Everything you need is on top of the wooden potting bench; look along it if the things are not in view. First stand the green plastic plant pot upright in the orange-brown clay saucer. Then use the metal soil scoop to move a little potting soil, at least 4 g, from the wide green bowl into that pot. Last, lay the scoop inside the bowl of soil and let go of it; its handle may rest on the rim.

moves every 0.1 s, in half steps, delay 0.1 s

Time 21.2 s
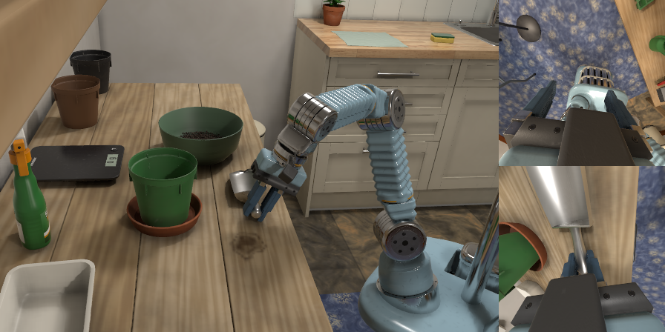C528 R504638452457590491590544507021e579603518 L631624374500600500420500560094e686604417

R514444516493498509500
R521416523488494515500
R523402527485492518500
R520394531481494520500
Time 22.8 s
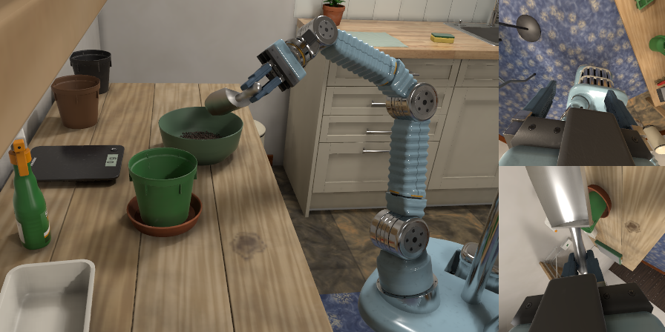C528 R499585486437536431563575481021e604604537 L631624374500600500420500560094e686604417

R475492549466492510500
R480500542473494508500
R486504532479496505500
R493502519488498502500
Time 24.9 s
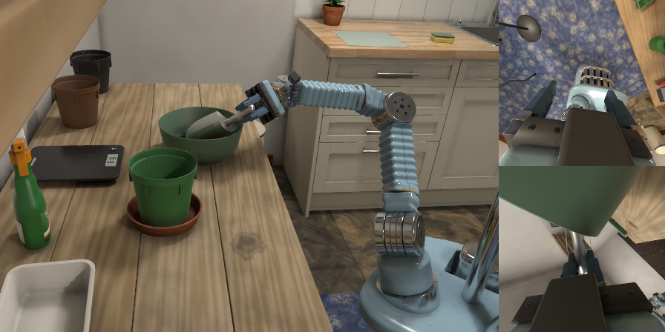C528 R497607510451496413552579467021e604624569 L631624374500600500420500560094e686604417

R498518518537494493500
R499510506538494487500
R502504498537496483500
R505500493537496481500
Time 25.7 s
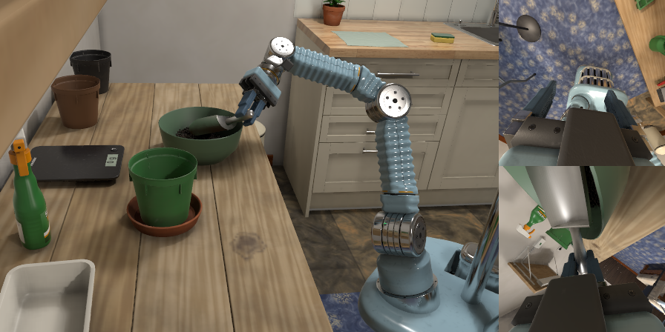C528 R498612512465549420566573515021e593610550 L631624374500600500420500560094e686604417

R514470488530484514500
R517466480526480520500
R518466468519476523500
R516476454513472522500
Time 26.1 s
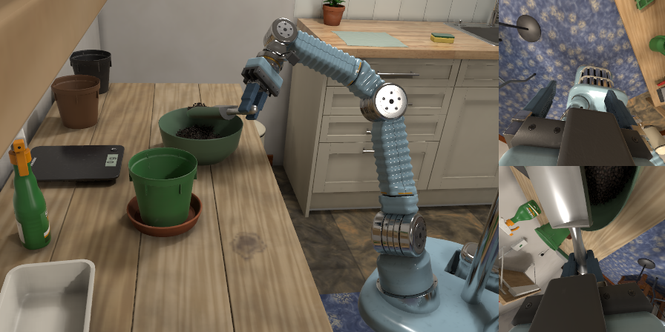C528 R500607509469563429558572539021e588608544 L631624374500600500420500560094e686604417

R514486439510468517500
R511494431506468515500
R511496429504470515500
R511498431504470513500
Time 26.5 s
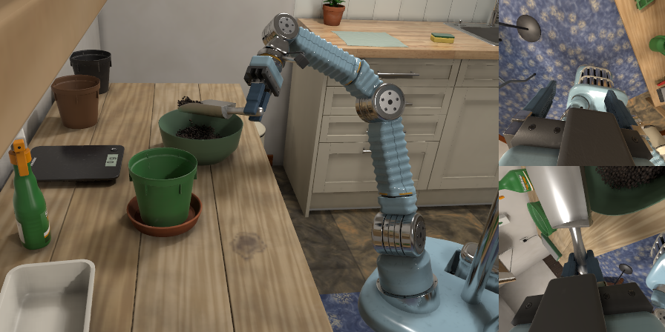C528 R502604497476565428538575555021e585607541 L631624374500600500420500560094e686604417

R509498433504470513500
R509498435502470512500
R508498437502470512500
R506496436502470512500
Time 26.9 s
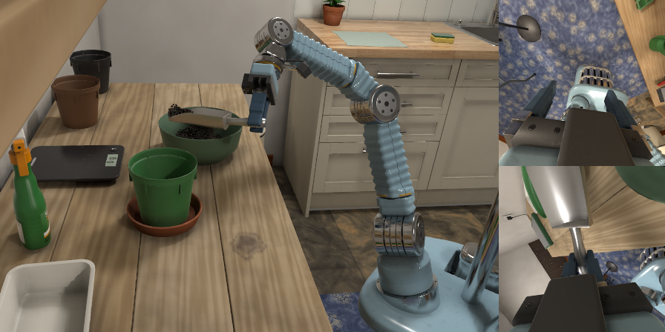C528 R504605483486565426518576563021e580607536 L631624374500600500420500560094e686604417

R506496436500470512500
R506496438500470512500
R506496438499470510500
R506498438499470510500
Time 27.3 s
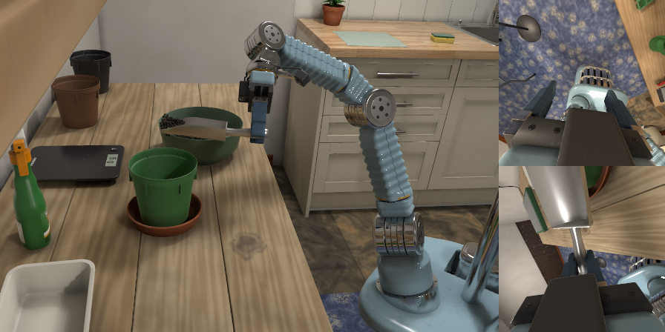C528 R505605470498566424497575566021e575606526 L631624374500600500420500560094e686604417

R505500444497472510500
R504500458497478508500
R501498474499488504500
R502496488500494502500
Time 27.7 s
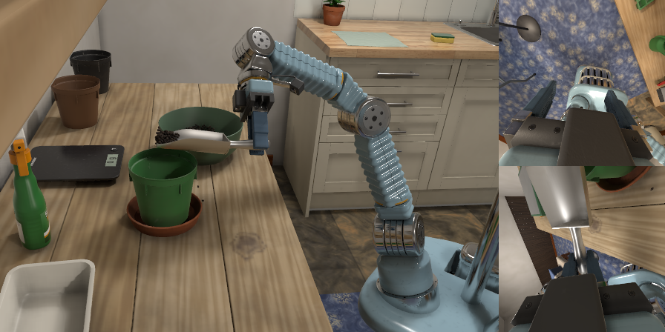C528 R506605458509565424480576562021e569606516 L631624374500600500420500560094e686604417

hold
hold
hold
hold
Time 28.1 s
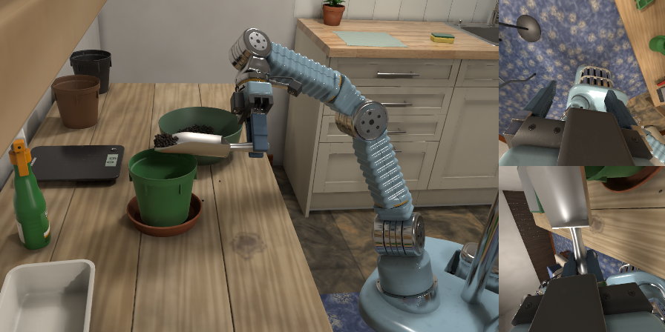C528 R505606456511565425478575562021e567607513 L631624374500600500420500560094e686604417

R504496501
hold
R504494501
hold
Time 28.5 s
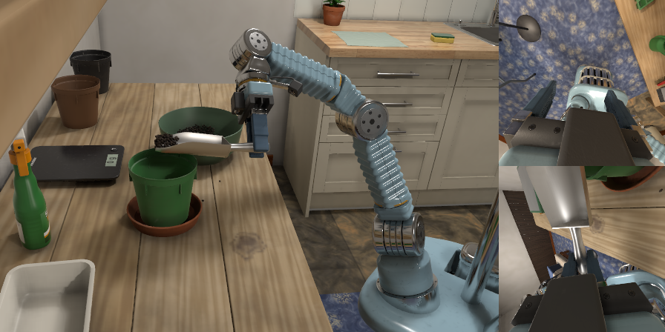C528 R506606456511565425478575562021e568607514 L631624374500600500420500560094e686604417

hold
hold
R503490494491502495500
R502484486483506488500
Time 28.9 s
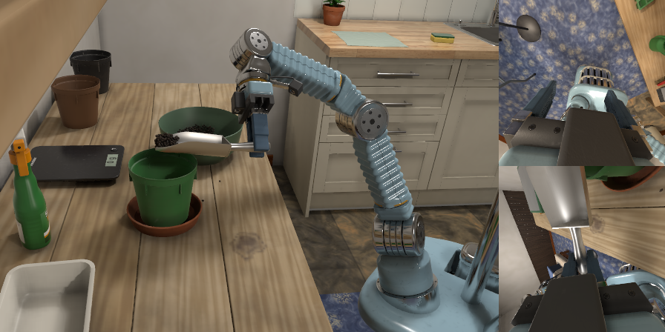C528 R506605456511564424478576561021e568607514 L631624374500600500420500560094e686604417

R501480480476508483500
R501476476473510478500
R499472478469510476500
R498470482469510476500
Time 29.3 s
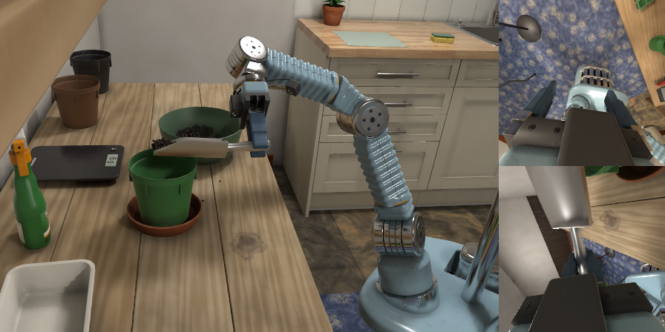C528 R506602451514548414494587548021e568606516 L631624374500600500420500560094e686604417

R494470485471512476500
R493468489471512474500
R491468493471512476500
R491468495471512476500
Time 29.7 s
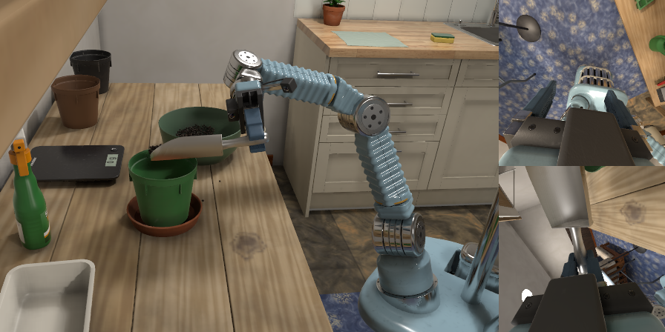C528 R504596448514526405514595528021e570606519 L631624374500600500420500560094e686604417

R491468495471512476500
R488466498469512476500
R488466500469512476500
R486466502469512476500
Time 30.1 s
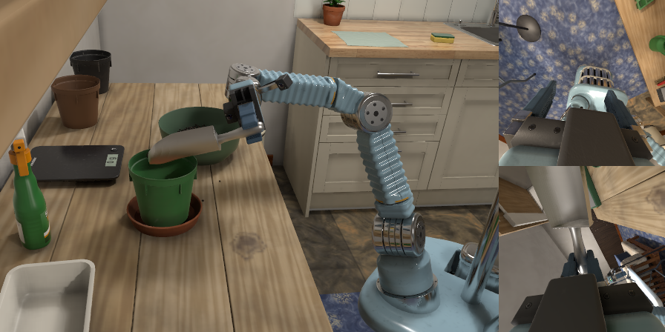C528 R501590447509503400533594506021e572606522 L631624374500600500420500560094e686604417

R485468504471512478500
R485470508469512478500
R484470512469512478500
R484470512469512478500
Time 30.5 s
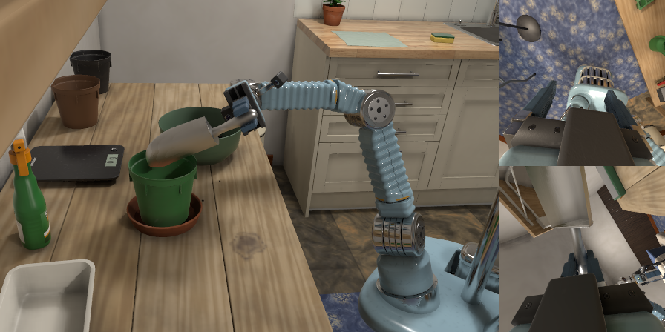C528 R497584448499480402549585482021e575606526 L631624374500600500420500560094e686604417

R484470512468512480500
R482472514468512480500
R482474518469512478500
R482474518469512478500
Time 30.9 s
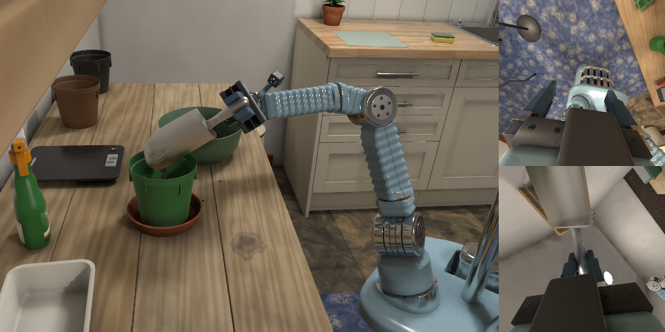C528 R493579451486460410559570459021e577606530 L631624374500600500420500560094e686604417

R481476522469510478500
R479478523469510478500
R478482527469508478500
R478484529467508477500
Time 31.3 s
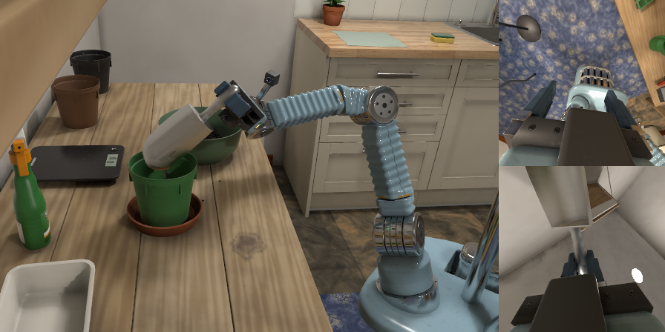C528 R488575456471444422565548441021e579606533 L631624374500600500420500560094e686604417

R477486535467508477500
R475490537467506477500
R474494541466504479500
R476496543464502479500e495504507
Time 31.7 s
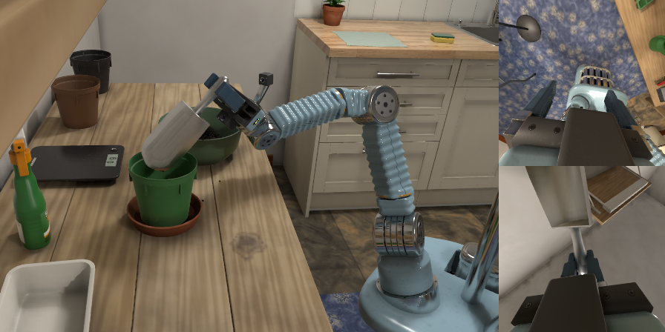C528 R483573463458434438568521430021e579606535 L631624374500600500420500560094e686604417

R480498546464498479500e497504510
R481500550466494479500
R484502546470492484500
R487500541474492486500
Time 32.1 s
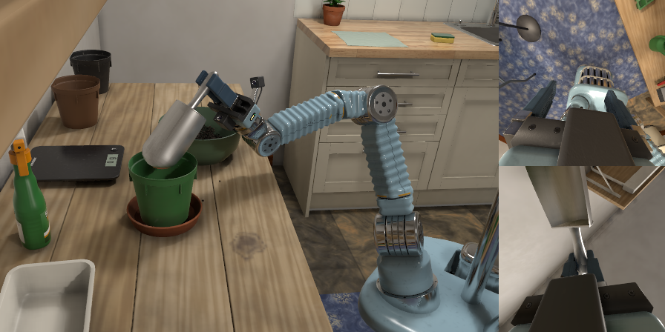C528 R478574473448428454571493430021e579607536 L631624374500600500420500560094e686604417

R490502527481494491500
R496500518487496494500
hold
hold
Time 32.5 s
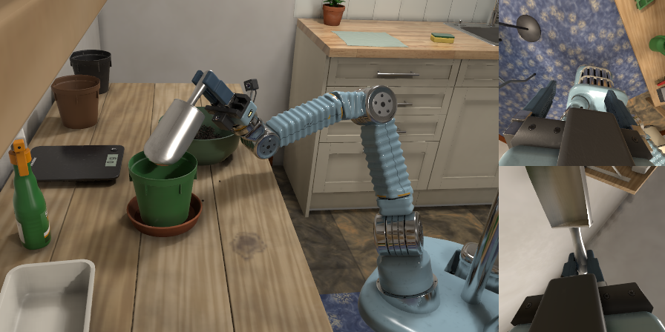C528 R476575478445426461573480435021e579607536 L631624374500600500420500560094e686604417

hold
R508488503504502503500
R512480504508502503500
R519466507515502506500
R524456505523502509500
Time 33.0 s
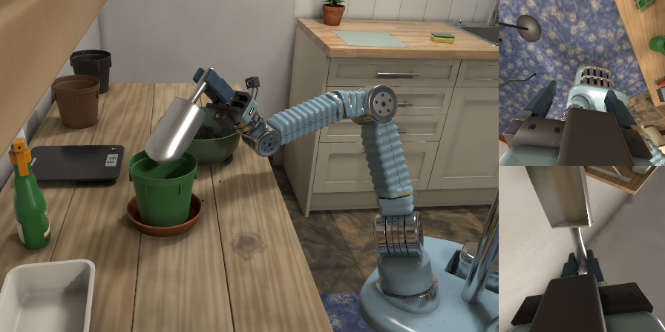C528 R477573478445426460573482434021e580608538 L631624374500600500420500560094e686604417

R527454512529504512500
R524458515535504513500
R519468521535504513500
R515480522535504513500
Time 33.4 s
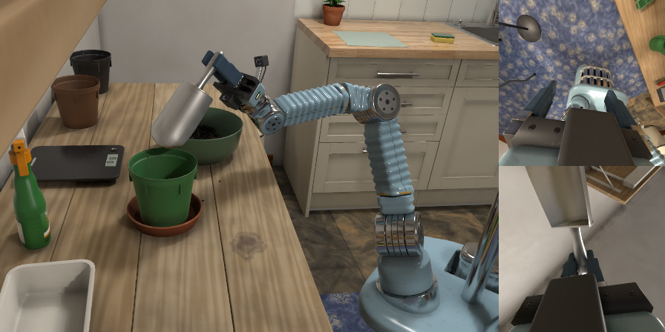C528 R481565480449432447571502430021e584609544 L631624374500600500420500560094e686604417

R513490520537502513500
R512500518537502511500
R512508516535502509500
R510512515537500509500
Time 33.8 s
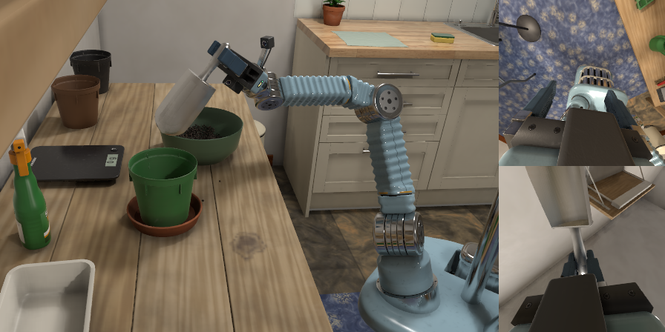C528 R483564484453445431569526432021e586610547 L631624374500600500420500560094e686604417

R510514513537500507500
R509516511538500505500
R511516511538502505500
R508518513538500505500
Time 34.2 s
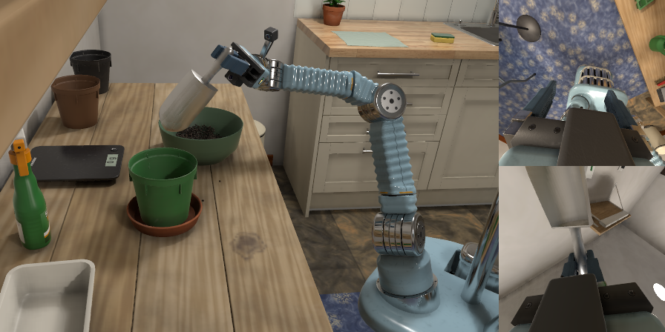C528 R485568487455463419567546441021e588609546 L631624374500600500420500560094e686604417

R508518513538500503500
R508518513538502503500
R510516513538502503500
R510518513538500501500
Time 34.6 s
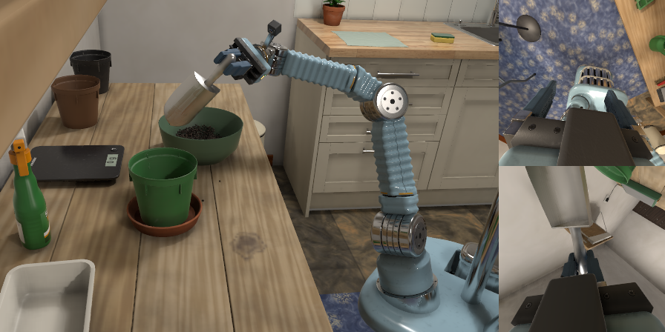C528 R486572490454486412565562456021e588607543 L631624374500600500420500560094e686604417

R510520513536500501500
R510522515536502501500
R510526515538502499500
R510530515539502497500
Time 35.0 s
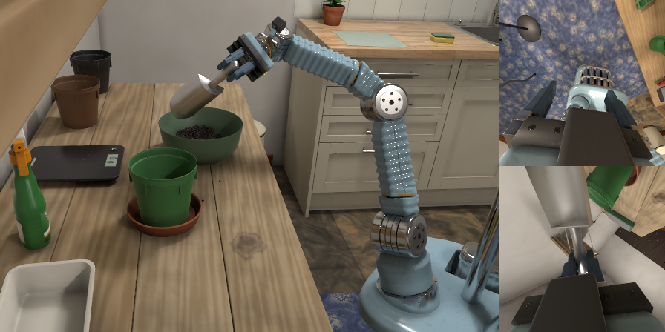C528 R488577493453510412565571473021e587606539 L631624374500600500420500560094e686604417

R508540517537500495500
R508548517535500493500
R506548517531500492500
R506538513525500493500
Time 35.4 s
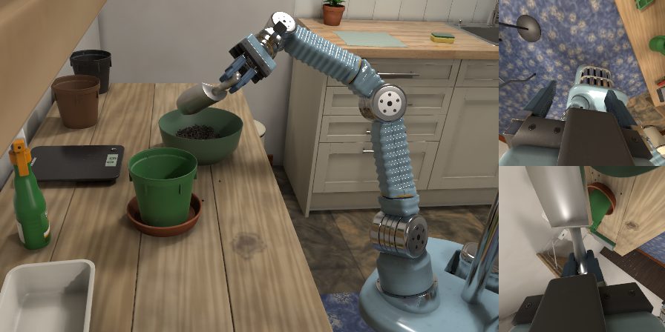C528 R489586496453534418568573492021e585605536 L631624374500600500420500560094e686604417

R505522509
hold
R502498500502500500500
R502496498
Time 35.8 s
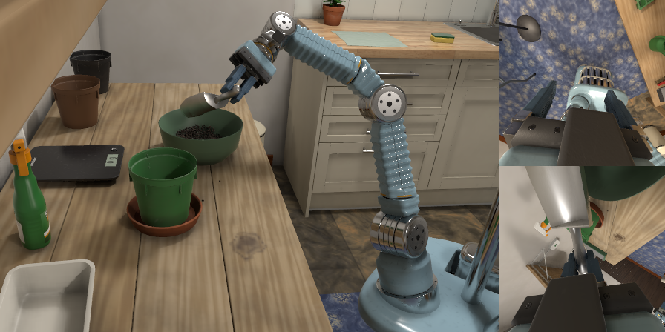C528 R489592498455545423570571500021e585605536 L631624374500600500420500560094e686604417

hold
hold
R503514504504500499500
R503538506509500493500
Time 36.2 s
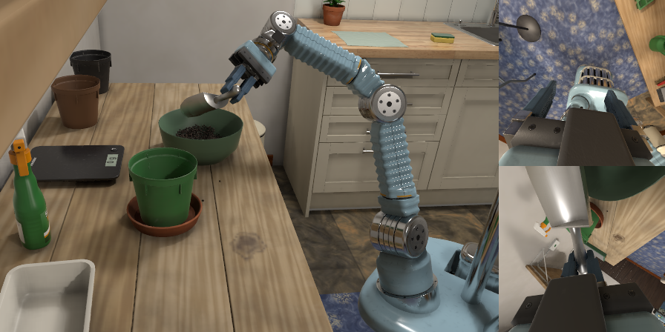C528 R489592498455545423570571501021e585605535 L631624374500600500420500560094e686604417

R503558508513500490500
R501568506515500490500
R501562504515500492500
R501548504513500494500
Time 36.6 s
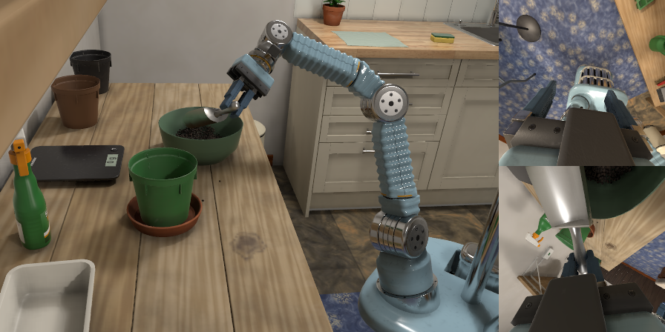C528 R489604499458554427574567506021e586605536 L631624374500600500420500560094e686604417

R500538502511498495500
R500534498510498497500
R500528498510500499500
R502520500506500499500
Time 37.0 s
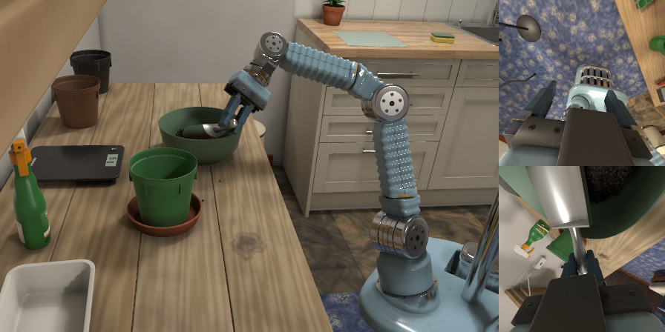C528 R489614499461561432577563512021e587605536 L631624374500600500420500560094e686604417

hold
R502500500502500500500
R502496500
hold
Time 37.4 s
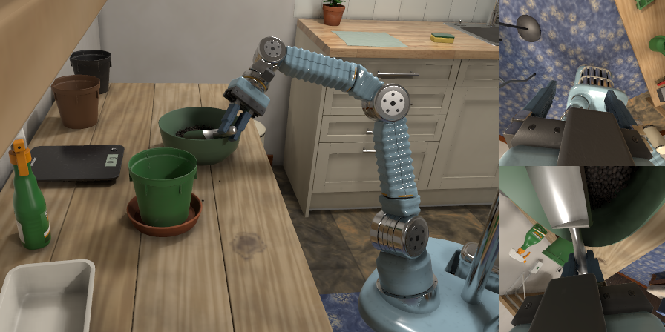C528 R488617499461564434577562514021e587605536 L631624374500600500420500560094e686604417

hold
hold
hold
R502496500500500500522
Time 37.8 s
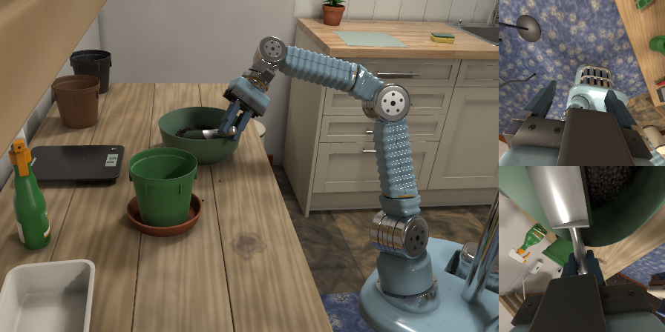C528 R488617499461564434577562514021e587605536 L631624374500600500420500560094e686604417

hold
hold
hold
R505494505
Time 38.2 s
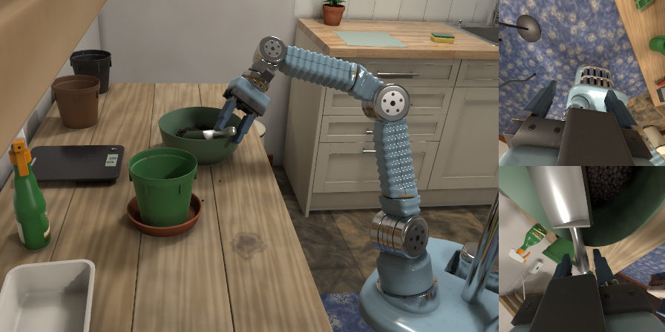C528 R488617499461564434577562514043e587605536 L631624374500600500420500560094e686604417

R510484513
R517472526
R525460542
R535452555
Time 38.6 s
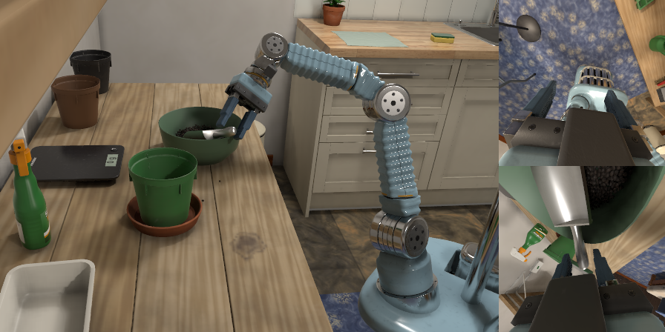C528 R490614502461564434577562514043e588605536 L631624374500600500420500560094e686604417

R541448568
R545448573
R540456564
R530466546
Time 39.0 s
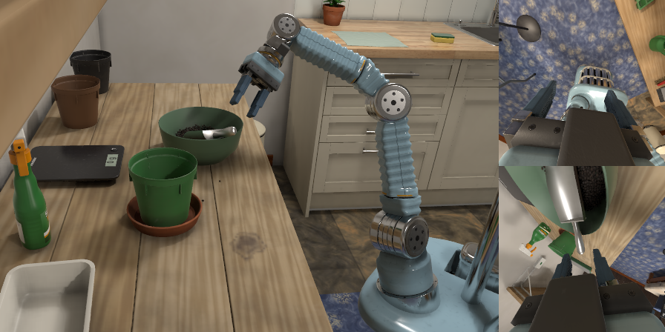C528 R498605515461564434577562514043e589605538 L631624374500600500420500560094e686604417

R517482524
hold
hold
hold
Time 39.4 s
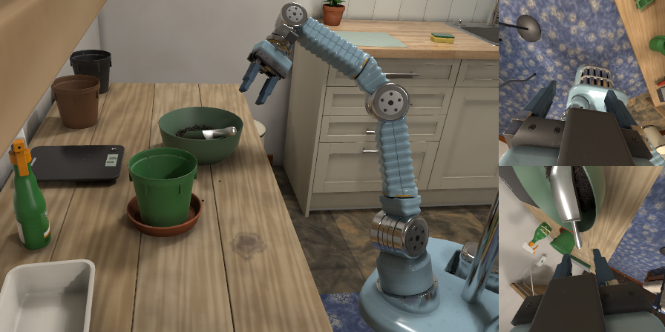C528 R502601521461564434577562514043e589605539 L631624374500600500420500560094e686604417

hold
hold
hold
hold
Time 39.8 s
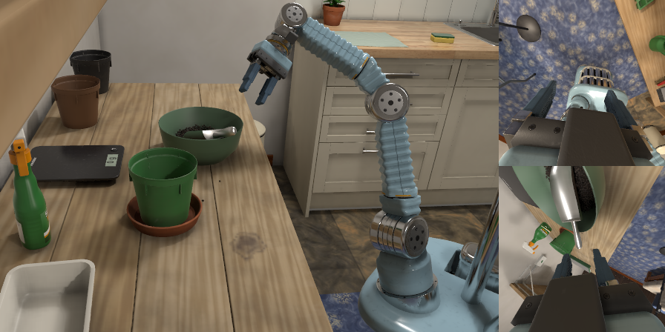C528 R502601521461564434577562514043e589605539 L631624374500600500420500560094e686604417

hold
hold
hold
hold
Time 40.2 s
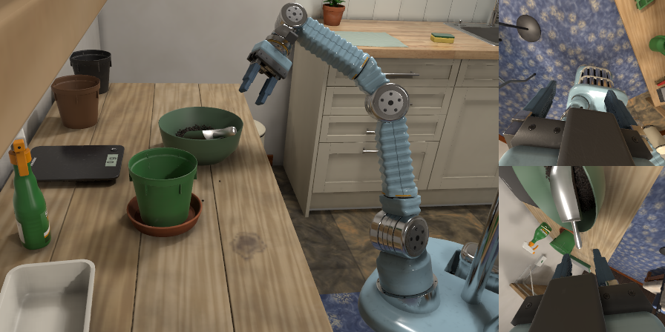C528 R501601521461564434577562514043e589605539 L631624374500600500420500560094e686604417

hold
hold
hold
hold
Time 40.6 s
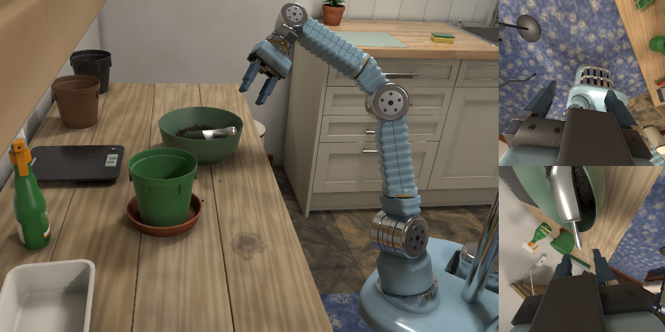C528 R501601521461564434577562514043e589605539 L631624374500600500420500560094e686604417

done
